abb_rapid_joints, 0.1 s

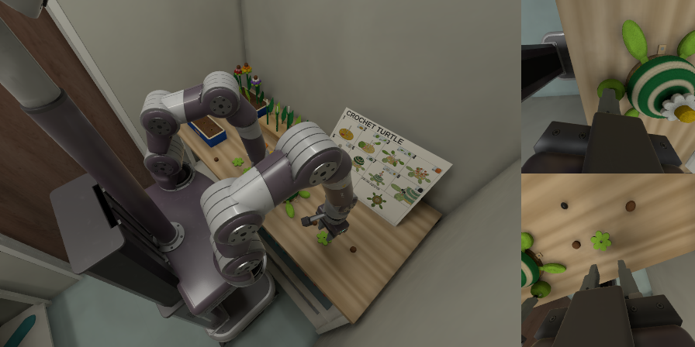R joints 14 4 48 105 0 22 -1, 346 -260 122, 1 0 -100, -24 -97 0, 36. L joints -34 18 46 104 0 11 110, 305 23 62, 1 0 -100, 97 -25 1, 0. Torso joints 751. Base. Camera -7 -387 876, 36 49 -79, 77 -64 -4
T_ROB_R: MoveAbsJ [14.0,4.2,48.4,104.9,0.3,22.1,-0.6], vmax, fine, tool0;
T_ROB_R: g_MoveTo 36.0;
T_ROB_L: MoveAbsJ [-33.9,18.0,46.2,104.3,-0.3,10.9,109.7], vmax, fine, tool0;
T_ROB_L: g_MoveTo 0.0;
Set_torso [751.3];
Set_base [0.0,0.0,0.0];

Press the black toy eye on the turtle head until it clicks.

T_ROB_R: MoveAbsJ [12.6,6.4,47.9,102.6,0.4,22.6,-0.2], vmax, fine, tool0;
T_ROB_R: g_MoveTo 24.0;
T_ROB_L: MoveAbsJ [-33.9,17.1,46.1,105.1,0.1,11.5,109.2], vmax, fine, tool0;
Set_torso [750.0];
Set_base [0.1,-0.1,0.0];
